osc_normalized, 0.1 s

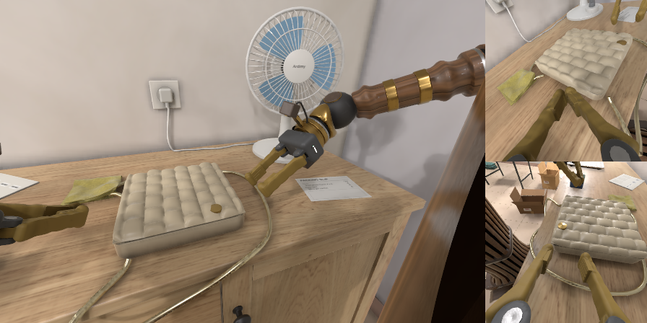R 334 -359 868, 32 76 -56, 86 -49 -17, 44. L 478 -104 871, 22 -82 -53, -96 -26 0, 0. Camera 146 -72 1066, 57 -71 -42, -77 -63 1

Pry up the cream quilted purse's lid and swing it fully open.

[0.010, 0.012, -0.066, 0.000, 0.000, 0.000, 0.11, -0.010, -0.020, -0.045, 0.000, 0.000, 0.000, 0.99]
